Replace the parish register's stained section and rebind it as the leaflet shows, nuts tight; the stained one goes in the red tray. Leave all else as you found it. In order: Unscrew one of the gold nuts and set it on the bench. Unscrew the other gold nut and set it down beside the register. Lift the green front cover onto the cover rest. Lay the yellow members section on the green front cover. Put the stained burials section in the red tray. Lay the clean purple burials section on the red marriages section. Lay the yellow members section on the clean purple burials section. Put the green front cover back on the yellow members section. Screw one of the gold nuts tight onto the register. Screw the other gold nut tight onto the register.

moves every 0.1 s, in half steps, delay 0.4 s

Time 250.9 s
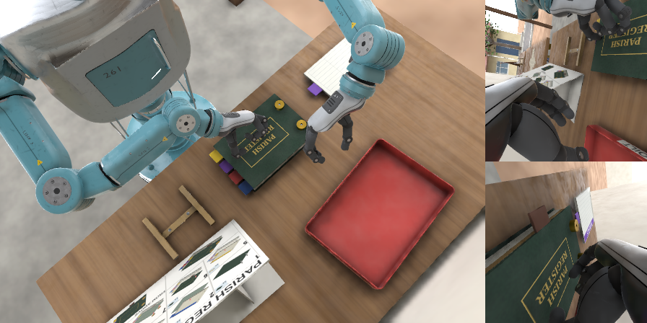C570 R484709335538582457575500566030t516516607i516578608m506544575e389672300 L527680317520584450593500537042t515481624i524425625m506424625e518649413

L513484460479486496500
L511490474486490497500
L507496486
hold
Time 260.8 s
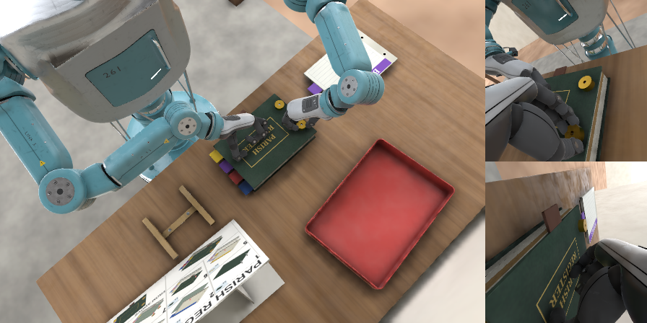C570 R484713335539581457575500566030t515516607i516578607m506544575e389675300 L514709349500600500600500494015t514470624i525440625m507439625e517658410

L503504501500416500500
L503504501500408500500t508468487
Rt506499500 L503502501501406502500
L503504501501406502500e503488579
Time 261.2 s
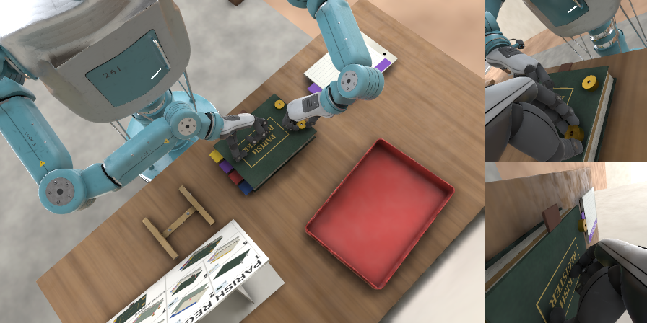C570 R484713335539581457575500566030t515516607i516578608m506544575e389675300 L514709349500600500600500510015t513470624i525440625m507439625e518658414

L501504502498408501500
L501504502498412501500
L501504502500414500500
L501504502500424500500
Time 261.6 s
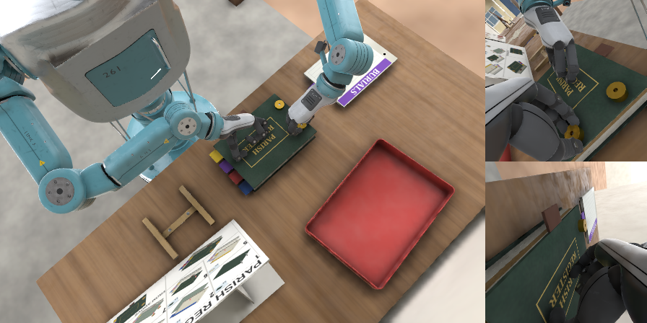C570 R484713335539581457575500566030t516516607i516578608m506544575e388675300 L514709349500600501574499567015t514470624i525440625m507439625e521657431

L500504500500438500500e499490513
L500502500498460501500
hold
Ri499501500
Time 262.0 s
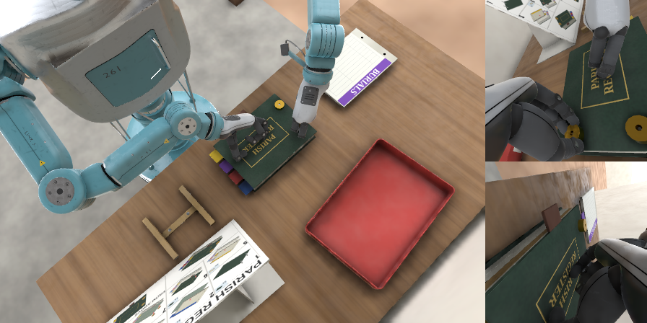C570 R484713335539581456575500566030t516516607i516578608m506544575e389675300 L514709349500600501519499598015t515470624i525440625m507439625e521654443

hold
Lt505472489i497514495m499513494
Rt505499500 L499500498t502488497i498506498m499506498
L498498496t500501500i500499500m500499500
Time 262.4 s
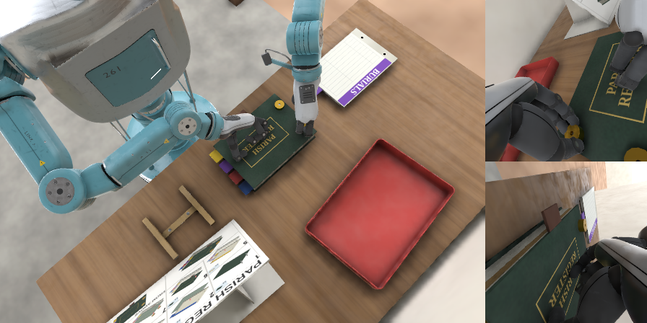C570 R484713335539581456575500566030t516516607i516578608m506544575e389675300 L514709349500600500489501599015t515470624i525440625m507439625e521653445

L500496494496500500500t500501500i500499500
L500494489487500499500t500501500i500498500m501498500
L490494480487500499500t501500500i500497500m500498500
L478496473t501500499i500495500m500495500
L477498466t502502499i500491500m500492500
L488500466t502499498m500493500
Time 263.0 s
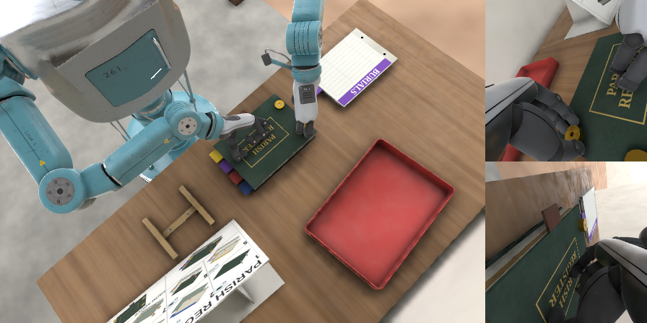C570 R484713335538581456575500566030t516516607i516578608m506544575e389675300 L514709349500600499489501599020t514473625i525439626m506438625e521653445

Ri500499500 L507500471
L521500478t500499500i499499500
L531500487
L540500498
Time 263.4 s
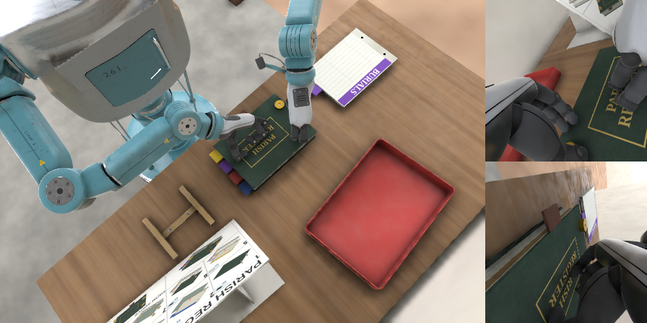C570 R484713335539581456575500566030t516516607i516579608m506544575e389675300 L510708344501600493489507599031t515479625i525433626m507433625e521654442

L541502511t494499500
Rt505498500 L533502523t493502500
L517504530t494504501
L502506532t495507501
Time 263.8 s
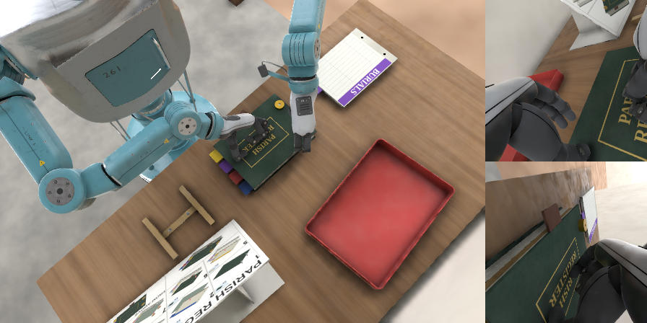C570 R484713335539581456575500566030t516516607i516578608m506544575e389675300 L513708339500600493489507599035t520478624i524429626m507429625e521654438

L483502522t499504501
L469500513t501503500e499492507
L463500500t503502500
L460502488t506500500
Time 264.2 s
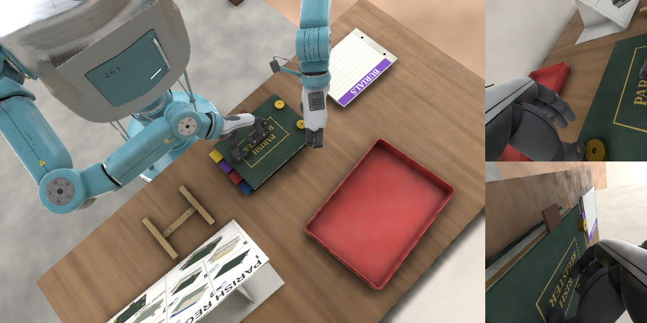C570 R484713335539581456575500566030t516516607i516578608m506544575e389675300 L519708342501600493489507599031t514475624i524429626m507429625e521654442

L470502476t508497500
Ri500500499 L485500469t507493500
L505500472t504494500
L521502478t501497500
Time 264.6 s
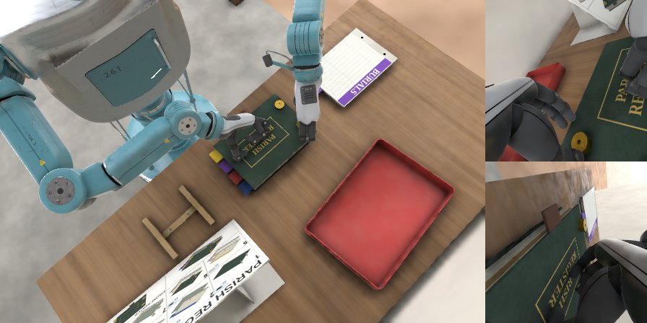C570 R485713335538581456575500566030t516516607i516578608m506544575e389675300 L514708346501600493489507599038t508482624i524429626m507429625e521653445

Ri500500501 L531502487t499499500
L538500497t498501500
L540500512t494501500
Rt504498500 L533500523t493503500
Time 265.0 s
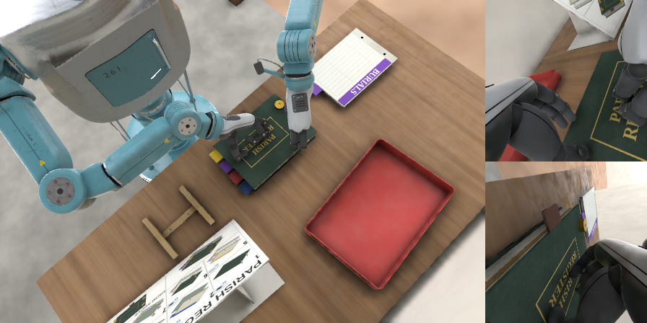C570 R484713335538581456575500566030t516516607i516578607m506544575e389675300 L511708341501600493489507599034t517478625i524429626m507429625e521653439

L516502528t494506500
L500502530t496508501
Ri500501500 L481502523t499504500
L469502513
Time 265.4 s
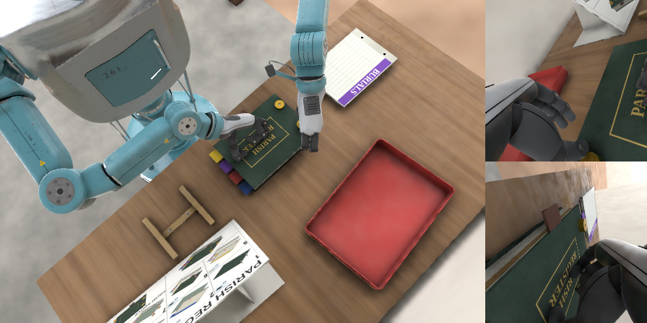C570 R484713335538581456575500566030t516516607i516578608m506544575e389675300 L517707339500600493489507599029t519473624i524429626m507429625e521654439

L463502500t503501500
L462502488t506500501
L470502476t507497501
Rt504499500 L485502469t507494500
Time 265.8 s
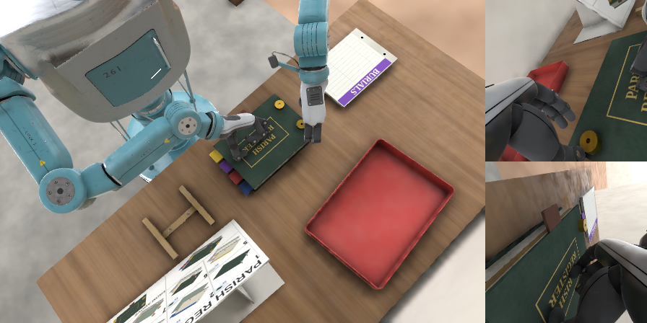C570 R485713335538581456575500566030t516516607i516577608m506544575e389675300 L517708345501600493489507599035t511479624i524429626m507429625e521653444

L505502472t504494500e503494471
L520500476t501497500
L531500487t498499500
L539502499
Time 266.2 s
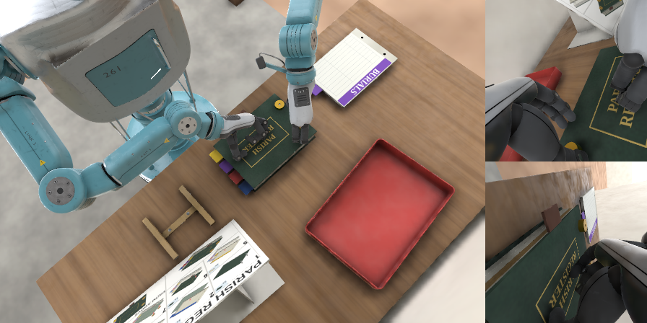C570 R484713335539581456575500566030t516516607i516578608m506544575e389675301 L511708344501600493489507599039t514482625i524429626m507429625e521654442

Rt503499500 L540502512
L533502521t494503500
L516504528t494506500
L500502530
